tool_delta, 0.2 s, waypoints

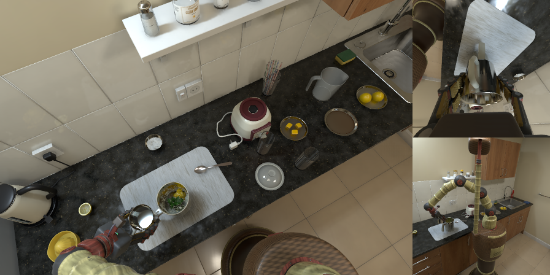R -261 832 77, 34 82 46, -81 0 58, 79. Base. Camera 1062, -5 90 42, 100 5 0

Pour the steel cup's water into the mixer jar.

R480489513501500501491 B500500500
